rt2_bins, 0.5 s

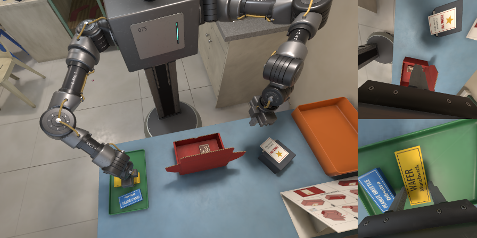R 541 -330 779, -2 -9 -100, -99 15 0, 53. L 553 262 1032, -1 -9 -100, 99 -13 0, 0. Base. Camera 810 -105 1717, -48 10 -87, 31 95 -6

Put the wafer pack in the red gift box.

0 128 128 150 128 128 130 145 128 128 128 128 128 128 254 128 128 128
